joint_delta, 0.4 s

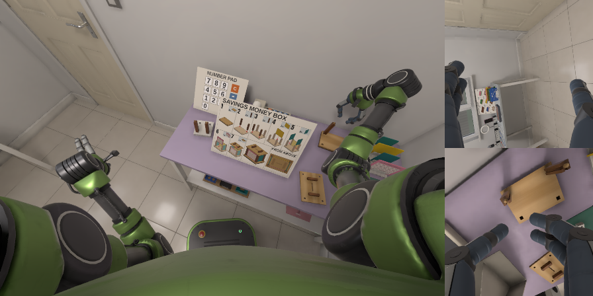R joints 44 41 75 36 -104 111, 565 -614 192, -2 -9 -100, -80 -60 7, 26, tips 0 -22 146, 12 22 147, -12 22 146. L joints 36 -7 135 0 -104 0, 446 487 201, 72 53 -44, -36 -26 -90, 126, tips 0 75 145, 12 -74 147, -12 -74 147. Torso joints 578. Base. Head -4 61. Camera 99 -6 806, 49 -3 -87, -7 -100 0

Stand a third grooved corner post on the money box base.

R382446619498486608499t500499499i500499500m500500500 B500500500
